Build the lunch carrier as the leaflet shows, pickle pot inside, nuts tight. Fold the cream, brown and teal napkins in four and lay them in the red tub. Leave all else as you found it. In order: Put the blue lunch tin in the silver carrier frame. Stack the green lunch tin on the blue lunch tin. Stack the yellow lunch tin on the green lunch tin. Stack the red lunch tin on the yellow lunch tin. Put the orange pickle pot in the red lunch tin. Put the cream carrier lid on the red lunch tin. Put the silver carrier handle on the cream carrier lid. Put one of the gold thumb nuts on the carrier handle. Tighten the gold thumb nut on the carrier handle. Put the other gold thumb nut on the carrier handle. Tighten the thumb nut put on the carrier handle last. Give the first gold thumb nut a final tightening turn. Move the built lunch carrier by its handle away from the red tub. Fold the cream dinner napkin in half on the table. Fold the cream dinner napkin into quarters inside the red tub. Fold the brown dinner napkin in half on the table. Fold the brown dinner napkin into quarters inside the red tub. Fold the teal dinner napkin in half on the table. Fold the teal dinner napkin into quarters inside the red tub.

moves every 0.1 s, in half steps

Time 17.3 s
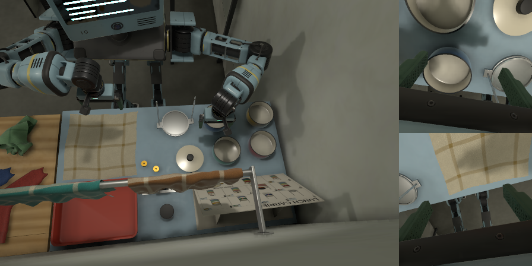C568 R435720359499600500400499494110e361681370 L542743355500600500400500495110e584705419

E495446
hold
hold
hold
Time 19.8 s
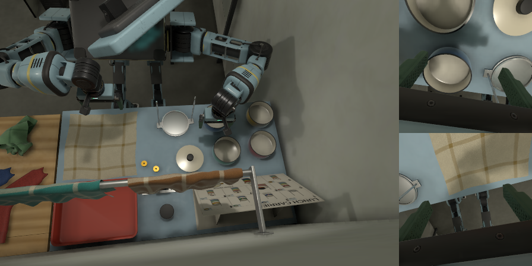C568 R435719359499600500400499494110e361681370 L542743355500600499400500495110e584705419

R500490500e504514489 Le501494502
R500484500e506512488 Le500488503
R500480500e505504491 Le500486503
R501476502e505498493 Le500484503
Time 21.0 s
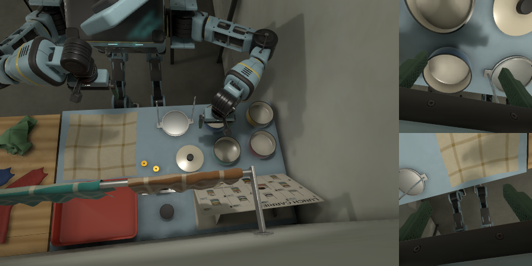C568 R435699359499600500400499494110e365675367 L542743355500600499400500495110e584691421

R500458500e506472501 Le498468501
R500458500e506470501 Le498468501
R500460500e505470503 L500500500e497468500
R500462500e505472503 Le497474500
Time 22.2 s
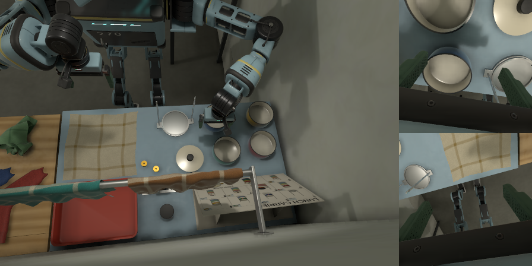C568 R435680359499600500400499495110e367659369 L542744355500600500400500495110e583676421

hold
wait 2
R500500500
hold
L501500502500502500497
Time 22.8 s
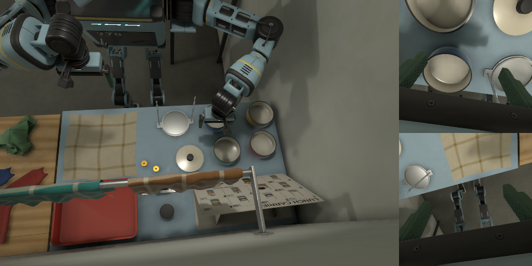C568 R435680359499600500400499494110e367659369 L542743355500600499400500495110e583676421

L503500507500508500500
L508502514500516500493
L513504520500522500500e509498521
L514504524500528500492
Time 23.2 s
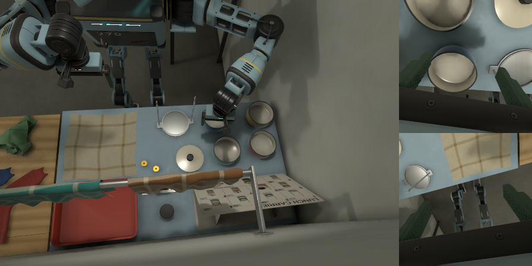C568 R435680359499600500400499495110e367658369 L544744358500600500400500506100e584676424

L514504527500530500500
L517506530500532500491
L518504529500532500500
L518506529500532500492
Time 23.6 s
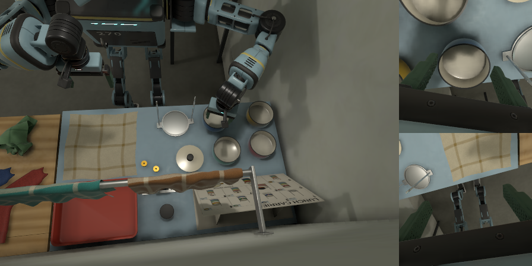C568 R435680359499600500400499495110e367658369 L547745364500600499404500529083e587677431

L517506530502532499500
L514506530502532499493
L508508529501532502500
L501512530501532502494
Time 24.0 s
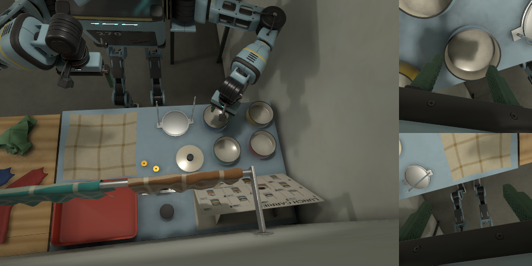C568 R435680359499600500400499495110e367658369 L550747371500600500414500552068e589679437

L495514529500532500500
L491516530500532500494
L487518531500532500500
L487520531500532500494
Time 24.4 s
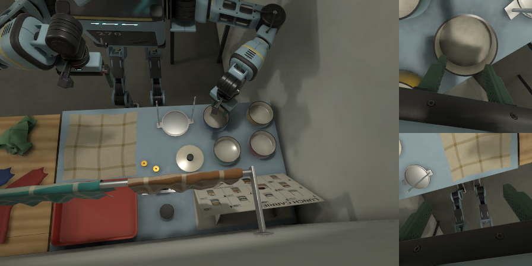C568 R435680359499600500400499495110e367658369 L549750377500600500428500569056e589681442

L487518531500532500500
L488518530500532500494
L487518531500532500500
L488518530500532500495
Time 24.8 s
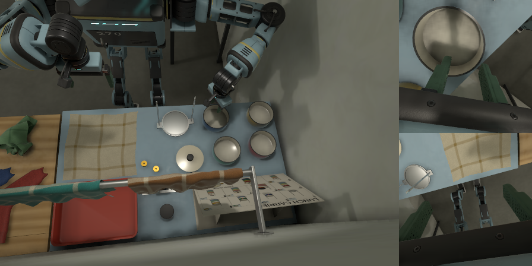C568 R435680359499600500400499495110e367658369 L545754384500600500449500586044e590682446

L490516529500530500500
L490514523500524500497
L493510516501518502500
L496506511501510502500
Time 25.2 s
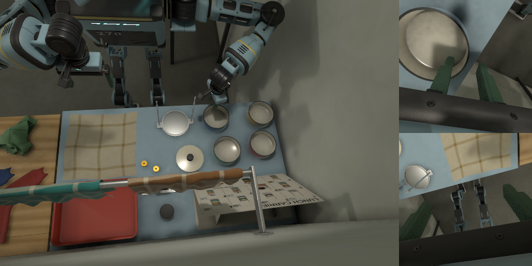C568 R435680359499600500400499495110e367658369 L543758389500600500467500594036e590683448

L499502506500504500500
hold
L500500500
hold
L499504498
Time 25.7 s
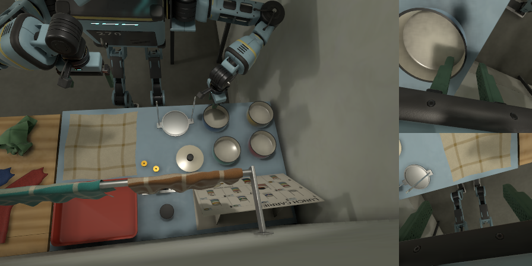C568 R435680359499600500400499495110e367658369 L543758390500600500469500595036e590683449

L500512500
L500522500500500500497
L499532498
L499538498
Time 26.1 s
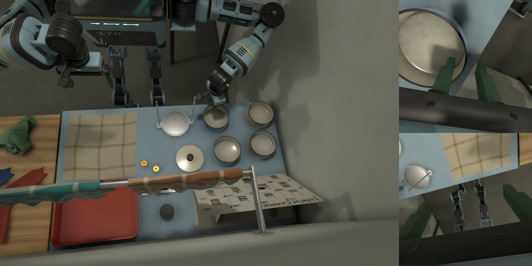C568 R435680359499600500400499494110e367658369 L543763390500600500468500595033e590684447

L497538500
L498532501500500500497e499498483
L500526500
L500516497
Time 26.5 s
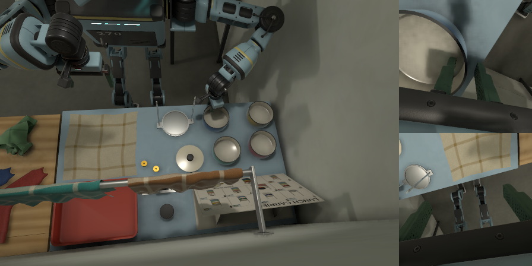C568 R435679359499600500400499494110e367658369 L543770390500600500469500595030e590684444

hold
hold
L498498501500500500470
hold
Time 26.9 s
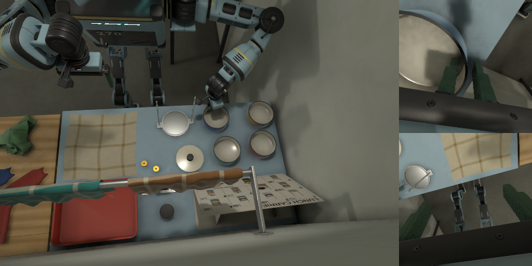C568 R435680359499600500400499494110e367658369 L543771390500600500469500595023e590684443

L500500500
hold
hold
hold
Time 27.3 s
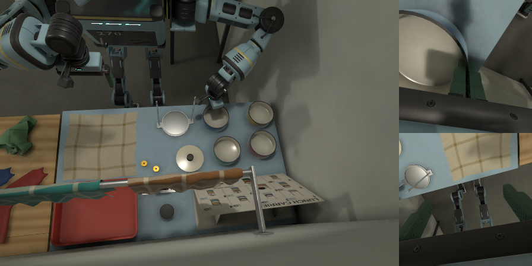C568 R435680359499600500400499495110e367658369 L543771390500600500469500595002e590684443

L500488500
L500474500
L500456500
L500442500
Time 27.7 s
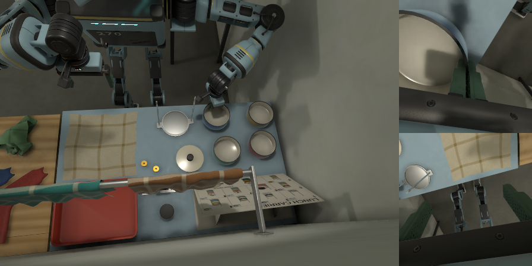C568 R435680359499600500400499495110e367658369 L543764390500600500468500595002e590684446

L499426498
L499416498
L497412500
L497408500
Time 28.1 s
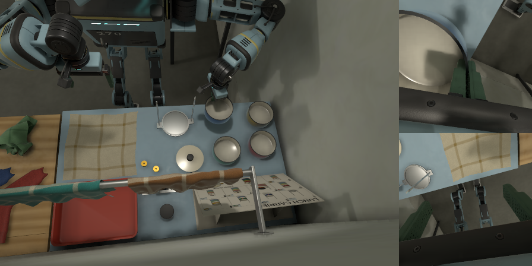C568 R435680359499600500400499495110e367658369 L542745390500600500468500595002e590682450

L497406500
L497406500
L493408498
L489410496500502500500
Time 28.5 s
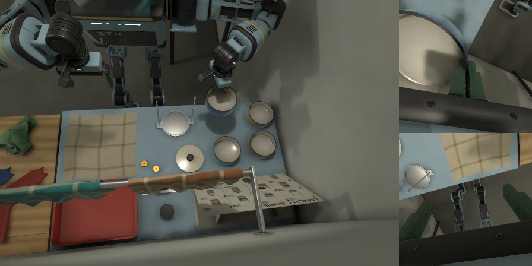C568 R435680359499600500400499495110e367658369 L541724390500600500469500595002e590679450

L481412495500504500500
L471416495500504500500e493466465
L457428494500506500500e489456455
L444442491500508500500
